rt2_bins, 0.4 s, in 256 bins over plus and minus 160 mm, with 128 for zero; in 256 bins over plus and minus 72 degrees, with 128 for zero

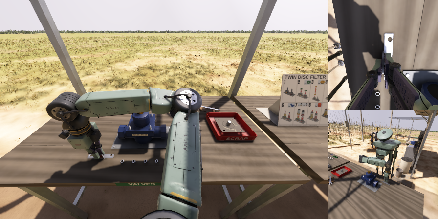R 518 284 38, 0 0 -100, 100 0 0, 4. Base. Camera 244 -1 465, 81 -1 -58, -1 -100 0

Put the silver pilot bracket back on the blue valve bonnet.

0 128 127 143 128 128 128 255 128 128 128
